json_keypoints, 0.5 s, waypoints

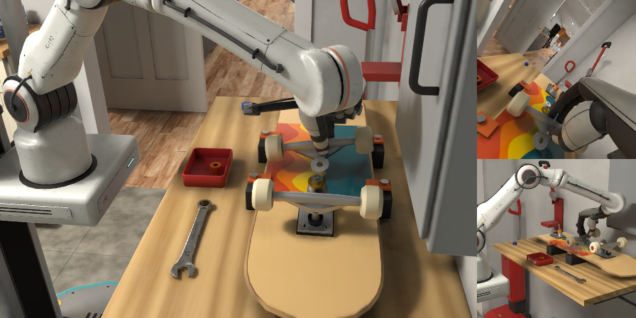R 649 -43 119, 11 32 -94, -4 95 32, 12, tips 22 50 176, 34 84 177, 9 84 177, -14 61 80, -31 59 72. Base. Camera 647 -902 573, -16 85 -50, 99 16 -4
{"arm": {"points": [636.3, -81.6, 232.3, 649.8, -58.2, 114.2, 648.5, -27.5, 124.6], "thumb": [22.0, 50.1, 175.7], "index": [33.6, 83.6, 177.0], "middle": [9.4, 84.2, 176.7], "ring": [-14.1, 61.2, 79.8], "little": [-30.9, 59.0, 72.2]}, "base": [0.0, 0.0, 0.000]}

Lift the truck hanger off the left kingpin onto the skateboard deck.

{"arm": {"points": [633.3, -77.5, 227.6, 647.4, -52.8, 110.6, 646.9, -33.6, 116.3], "thumb": [22.2, 70.2, 169.2], "index": [32.1, 74.9, 173.9], "middle": [8.6, 72.9, 171.5], "ring": [-14.3, 61.6, 79.5], "little": [-30.3, 58.6, 72.7]}, "base": [-0.4, 0.0, 0.000]}
